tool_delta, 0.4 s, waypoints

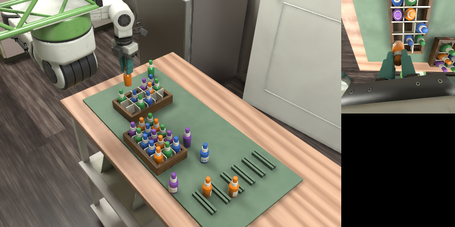R -168 798 1132, 0 100 -1, 77 0 -64, 19. Base. Camera 992, 0 67 74, 100 0 0

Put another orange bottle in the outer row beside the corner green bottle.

R503500537500500500482 B500500501
